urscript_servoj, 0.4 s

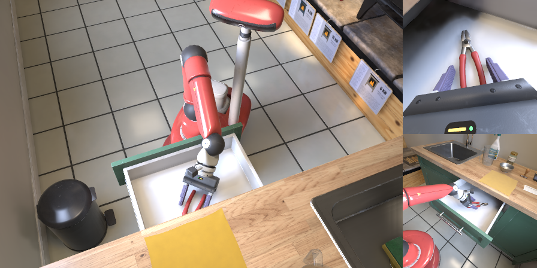R joints 2 5 36 104 -47 38 -118, 571 217 777, 75 0 -66, 0 -100 0, 72. Torso joints 182. Camera 1000 428 1875, -53 -23 -82, -40 92 1
servoj([0.0321, 0.0812, 0.6318, 1.8092, -0.8227, 0.6677, -2.0555])
rq_move(89)
set_torso([0.182])

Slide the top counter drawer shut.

servoj([0.0485, -0.0423, 0.6295, 1.7452, -0.6047, 0.7692, -2.2552])
